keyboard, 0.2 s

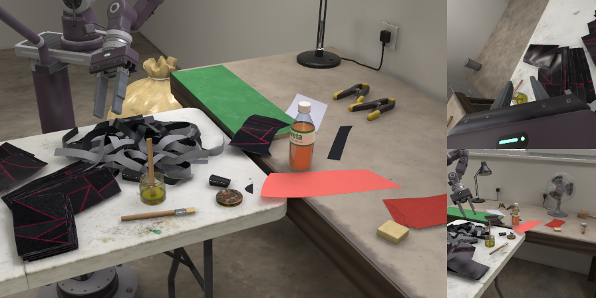R -264 532 1163, -6 68 -74, -85 35 39, 44. Camera 742, 0 48 88, 100 0 0

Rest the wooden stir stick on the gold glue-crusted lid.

> d14 f10 s3 k3 q7 j3
